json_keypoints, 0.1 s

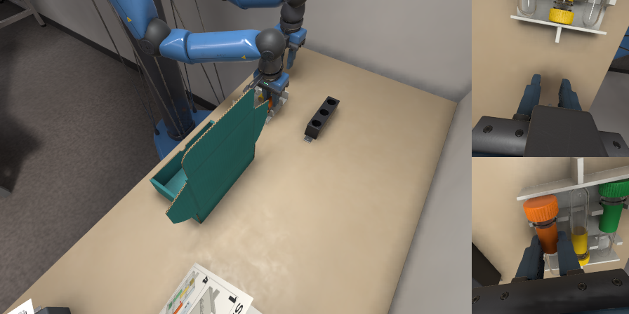R 473 -23 50, 0 21 -98, -100 2 0, 23. L 432 131 84, 0 1 -100, -100 5 0, 30. Base. Camera 731 -566 617, -33 43 -84, 82 58 -3
{"right": {"points": [472.1, -48.7, 167.3, 494.1, -23.8, 50.0, 451.0, -22.8, 50.1]}, "left": {"points": [432.2, 129.7, 203.8, 407.7, 131.7, 83.7, 457.3, 129.4, 83.8]}, "base": [0.0, 0.0, 0.000]}

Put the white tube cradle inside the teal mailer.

{"right": {"points": [472.1, -48.7, 162.0, 487.8, -23.6, 44.8, 457.5, -22.9, 44.8]}, "left": {"points": [432.0, 129.6, 203.8, 407.5, 131.7, 83.7, 457.1, 129.4, 83.8]}, "base": [0.0, 0.2, 0.000]}
